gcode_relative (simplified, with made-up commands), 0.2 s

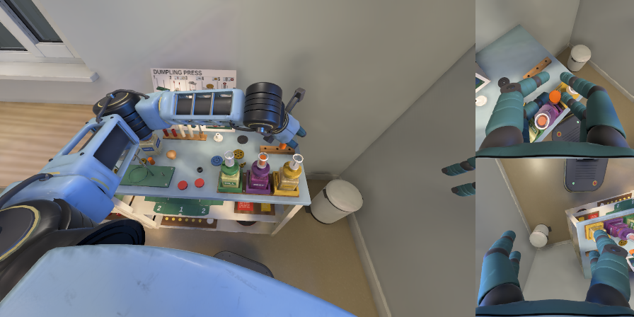R 343 -337 413, 0 0 -100, 0 100 0, 112, tips 19 -66 131, 19 66 131, -19 66 131, -19 -66 131. L 493 -18 288, 58 -33 -75, -49 -87 0, 14, tips 18 15 131, 19 -15 131, -19 -15 131, -19 16 131. Base. Head 18 54. Camera 123 21 631, 56 18 -81, 31 -95 0

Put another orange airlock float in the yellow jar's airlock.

T2 G91 G1 X-2.5 Y-12.5 Z-6.5 A-1.6 B-2.6 C-2.2 S14.4
